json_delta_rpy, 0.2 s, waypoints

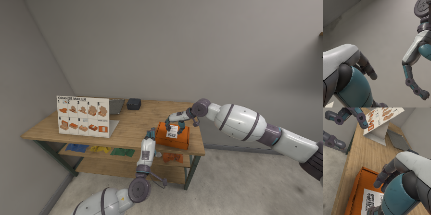R 643 -32 978, 0 6 -100, 34 94 6, 46, tips 21 25 154, 30 91 154, 6 91 154. L 545 89 1028, 93 -2 -36, -36 -7 -93, 38, tips 21 -18 153, 22 -98 154, 8 -54 93. Base. Head 5 37. Camera 151 9 1534, 80 7 -60, 9 -100 0

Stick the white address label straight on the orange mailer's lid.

{"right": {"position": {"x": -11.8, "y": -42.8, "z": 17.7}, "rotation": {"roll": 3.4, "pitch": 1.1, "yaw": -8.0}, "grip": 0.51, "thumb": {"thumb_x": 0.0, "thumb_y": -7.9, "thumb_z": 0.0}, "index": {"index_x": 0.0, "index_y": 7.3, "index_z": 0.0}, "middle": {"middle_x": 0.0, "middle_y": 7.2, "middle_z": 0.0}}, "left": {"position": {"x": -0.1, "y": -0.7, "z": 0.3}, "rotation": {"roll": 0.1, "pitch": 0.0, "yaw": 0.0}, "thumb": {"thumb_x": 0.2, "thumb_y": 0.3, "thumb_z": 0.0}, "index": {"index_x": 0.0, "index_y": -0.2, "index_z": 0.0}, "middle": {"middle_x": 0.0, "middle_y": 0.0, "middle_z": 0.1}}, "base": {"forward": 0.0, "left": -0.2, "turn_left": 0.0}}
